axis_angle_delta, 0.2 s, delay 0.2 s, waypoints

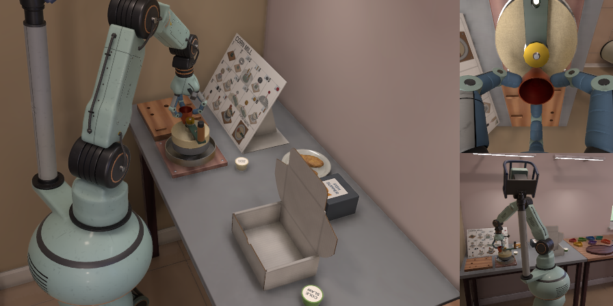R 412 202 151, 0 -1 -100, -66 76 -1, 43, tips 0 -31 133, 26 14 133, -24 14 133. Base. Camera -474 -962 1082, 55 58 -60, 74 -67 3

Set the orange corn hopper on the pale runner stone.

position: 0.0 0.0 -0.2; rotation: 0.99 -0.17 -0.02 0.7; gripper: 4.0; thumb: 0.0 0.1 0.0; index: -0.1 -0.1 0.0; middle: 0.1 0.0 0.0
base: 0.0 0.0 0.0
